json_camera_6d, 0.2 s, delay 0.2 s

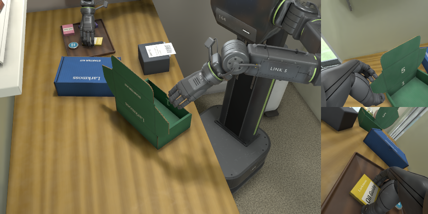R -309 -305 1543, -1 68 73, 1 73 -68, 54, tips 13 5 105, 18 72 105, 3 72 105, -11 70 102, -23 70 92. L 56 -37 971, -24 34 91, 84 -40 37, 36, tips 12 -15 104, 18 -64 105, 4 -64 105, -10 -64 102, -23 -66 92. Base. Camera 958, 1 -67 -74
{"right": {"position": [-0.309, -0.305, 1.543], "rotation": [1.000, -0.001, 0.019, 0.013, 0.729, -0.685], "gripper": 0.054, "thumb": [0.013, 0.005, 0.105], "index": [0.018, 0.072, 0.105], "middle": [0.003, 0.072, 0.105], "ring": [-0.011, 0.070, 0.102], "little": [-0.023, 0.070, 0.092]}, "left": {"position": [0.056, -0.037, 0.971], "rotation": [-0.490, -0.851, 0.191, 0.838, -0.399, 0.373], "gripper": 0.036, "thumb": [0.012, -0.015, 0.104], "index": [0.018, -0.064, 0.105], "middle": [0.004, -0.064, 0.105], "ring": [-0.010, -0.064, 0.102], "little": [-0.023, -0.066, 0.092]}, "base": [0.000, 0.000, 0.000]}

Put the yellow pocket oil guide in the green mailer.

{"right": {"position": [-0.309, -0.308, 1.540], "rotation": [1.000, -0.001, 0.018, 0.013, 0.728, -0.686], "gripper": 0.037, "thumb": [0.014, 0.024, 0.103], "index": [0.017, 0.065, 0.105], "middle": [0.003, 0.067, 0.104], "ring": [-0.011, 0.069, 0.102], "little": [-0.023, 0.068, 0.091]}, "left": {"position": [0.056, -0.037, 0.971], "rotation": [-0.490, -0.851, 0.191, 0.838, -0.398, 0.373], "gripper": 0.036, "thumb": [0.012, -0.015, 0.104], "index": [0.018, -0.064, 0.105], "middle": [0.004, -0.064, 0.105], "ring": [-0.010, -0.064, 0.102], "little": [-0.023, -0.066, 0.092]}, "base": [0.000, 0.000, 0.000]}
